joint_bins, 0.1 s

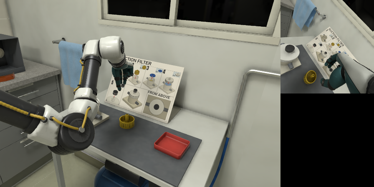R joints 25 40 106 37 -84 6, 531 -418 238, 11 -6 -99, 99 5 11, 42, tips 15 18 125, 24 75 126, 6 75 125, -10 40 66, -22 39 60. Torso joints 456. Base. Camera -234 -650 568, 89 17 -42, 20 -98 4

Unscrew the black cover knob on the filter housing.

132 116 124 122 124 121 112 128 128 128 128 128 128 128 128 128 128 128 128 128 128 128 128 128 128 128
